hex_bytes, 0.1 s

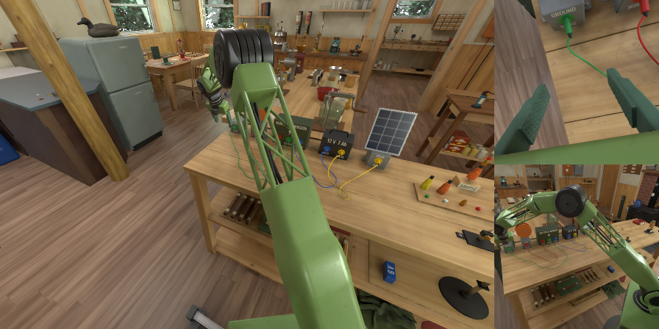R -131 489 1008, 17 93 33, 90 -1 -44, 80. Base. Head -6 38. Camera 1502, 0 62 79, 100 0 0

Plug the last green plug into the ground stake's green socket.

done
